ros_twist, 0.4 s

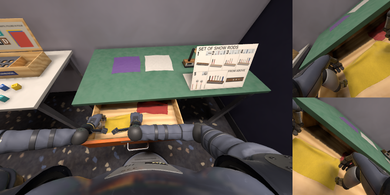R 384 63 738, 13 3 -99, 99 3 13, 30, tips 15 24 125, 21 69 126, 4 69 126, -13 70 122, -27 71 110. L 384 272 739, 13 -5 -99, -99 -3 -13, 30, tips 15 -24 125, 21 -69 125, 4 -69 125, -12 -70 122, -28 -72 109. Base. Head -3 54. Camera 122 -3 1381, 58 -3 -81, -5 -100 0

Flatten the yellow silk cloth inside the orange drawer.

right_twist: {linear: {x: -0.003, y: -0.003, z: -0.021}, angular: {x: 0.01, y: 0.00, z: 0.00}}
right_gripper: {position: 0.030}
right_thumb: {thumb_x: 0.000, thumb_y: 0.000, thumb_z: 0.000}
right_index: {index_x: 0.000, index_y: 0.000, index_z: 0.000}
right_middle: {middle_x: 0.000, middle_y: 0.000, middle_z: 0.000}
right_ring: {ring_x: 0.000, ring_y: 0.000, ring_z: 0.000}
right_little: {little_x: 0.000, little_y: 0.000, little_z: 0.000}
left_twist: {linear: {x: -0.003, y: -0.008, z: -0.020}, angular: {x: 0.00, y: 0.00, z: 0.00}}
left_gripper: {position: 0.030}
left_thumb: {thumb_x: 0.000, thumb_y: 0.000, thumb_z: 0.000}
left_index: {index_x: 0.000, index_y: 0.000, index_z: 0.000}
left_middle: {middle_x: 0.000, middle_y: 0.000, middle_z: 0.000}
left_ring: {ring_x: 0.000, ring_y: 0.000, ring_z: 0.000}
left_little: {little_x: 0.000, little_y: 0.000, little_z: 0.000}
cmd_vel: {linear: {x: 0.000, y: 0.000}, angular: {z: 0.000}}
head: {pan: 0.00, tilt: 0.00}
